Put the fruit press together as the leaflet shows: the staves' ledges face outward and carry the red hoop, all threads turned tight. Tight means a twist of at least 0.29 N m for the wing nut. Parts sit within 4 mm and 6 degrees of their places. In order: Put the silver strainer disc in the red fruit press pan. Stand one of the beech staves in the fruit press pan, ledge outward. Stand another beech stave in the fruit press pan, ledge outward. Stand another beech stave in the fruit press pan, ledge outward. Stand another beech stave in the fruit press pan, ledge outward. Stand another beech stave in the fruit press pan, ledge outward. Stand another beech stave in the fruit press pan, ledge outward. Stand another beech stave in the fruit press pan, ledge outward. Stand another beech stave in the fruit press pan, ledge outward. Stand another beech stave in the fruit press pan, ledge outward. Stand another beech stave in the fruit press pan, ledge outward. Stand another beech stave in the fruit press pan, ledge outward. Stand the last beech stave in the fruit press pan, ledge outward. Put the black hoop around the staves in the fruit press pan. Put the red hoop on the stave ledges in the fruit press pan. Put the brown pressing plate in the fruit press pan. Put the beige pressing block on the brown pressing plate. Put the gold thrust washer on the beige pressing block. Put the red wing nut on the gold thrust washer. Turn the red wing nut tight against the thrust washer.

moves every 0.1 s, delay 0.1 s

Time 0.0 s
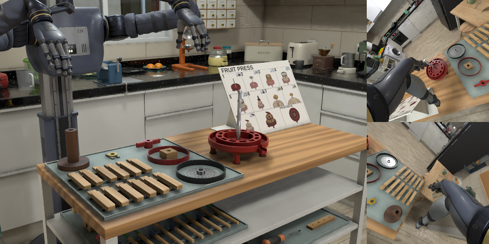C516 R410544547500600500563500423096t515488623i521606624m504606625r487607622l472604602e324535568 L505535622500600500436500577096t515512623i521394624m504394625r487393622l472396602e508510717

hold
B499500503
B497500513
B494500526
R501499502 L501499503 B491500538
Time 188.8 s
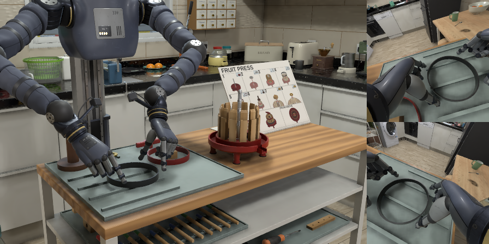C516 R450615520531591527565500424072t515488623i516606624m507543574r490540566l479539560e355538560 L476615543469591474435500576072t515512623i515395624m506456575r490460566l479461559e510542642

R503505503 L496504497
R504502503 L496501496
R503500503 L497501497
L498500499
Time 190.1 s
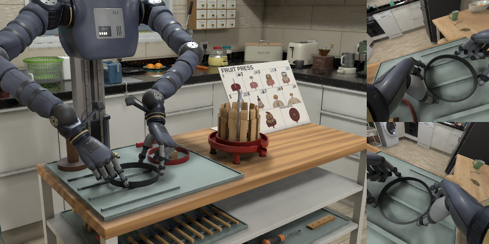C516 R451617521531591526565500424065t514494624i515603624m507543574r490540566l479539560e356539561 L475617541469591473435500576064t514505624i515397624m506456575r490460566l479461559e507544641

Rt503518503i501482504 Lt502484503i501522504r500500497
R501498501m500500497r500500497l501500497 L499498500t502482502i501520503m500500497l501500497
R502495502t504518501i501484503m500500497r500500497l501501497 L497494499t503482502i502518502m500500497r500500497
R504488504t505516500m500500497 L495488499t505484501m500500497r500500497l501499497e503492497
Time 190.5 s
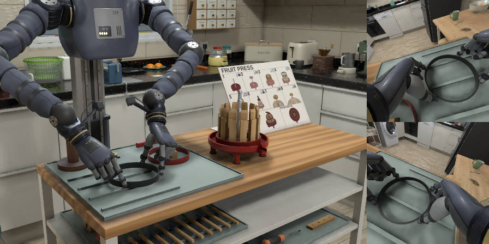C516 R451616521531592526565500424056t512500625i514597626m507543571r490540563l479539557e356539561 L476617542470591473434500575054t512500625i513406627m506456572r490460563l479461557e508544641

R505479505t507515500i502485502m500500497r500500497l500500498 L495479499t507486501m500500497e507487497
R509470508m500500497r500501497l500500498 L498470500m500500497r500500497l500500498e513484500
R514463513501501500500t509514501m500500497l500500498 L504461504499502500500m500500497l500500498e520480504
R519457517501502499500 L510455508499504501500t508486501m500500497r500499497l500500498e526475508
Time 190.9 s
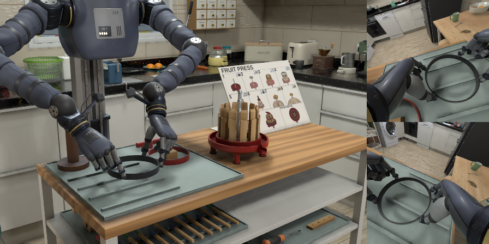C516 R451609521531592526565500424053t510502625i513596626m507544567r490540559l479540554e354535560 L476609542470592474434500575051t510498625i513408627m506456568r490460560l479460554e512539641

R524452520501502499500m500500497r500501498l500501498 L514452510499504501500e528471511
R525450521501502500500 L516450512500504501500t509486501m500500497r500499498l500499499e528470514
R526450521501502499500 L516449512500504501500e526471516
R526451522501503499500t510514501i502486502m500501499r499501499l500501499 L517450512499504501500e524470517
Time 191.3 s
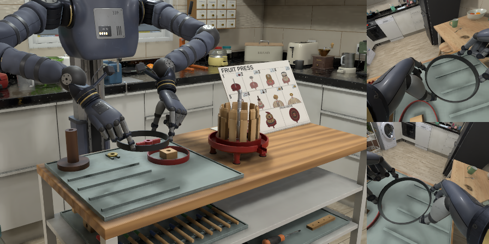C516 R459589527531592525562500421053t510502624i513596626m507544564r490542557l478541552e353530558 L484589547469592475437500578051t510498625i513407626m506456565r490459558l479460552e524527646

R528454524501503499500 L519454514499504501500t510487501i503513501m500499499r500499499l500499499e523471520
R533459528501503499500 L524459518500505501500e523475526
R540467533501503499500t512514501m500501500 L531467522500505501500e523477531
R545474536500503500500 L537473525499505501500i502514501r499499499
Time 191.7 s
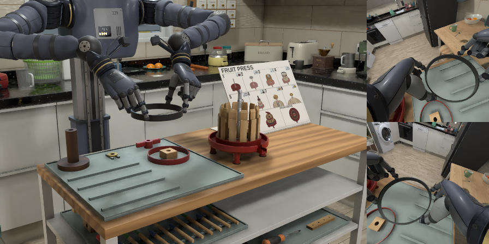C516 R469570535533592523558500418054t509502624i512596626m507544563r490543556l478542551e359526555 L495570554468592476441500581051t510497625i512407626m506455563r490458556l478459551e535515656

R547477538501504500500 L539477527499506502500
R548478539501505499500e552499498 L540479527499506502500
R548481539500504499500e553498501 L540481528499505501500
R547486538500504499500e555499505 L539485528499505501500
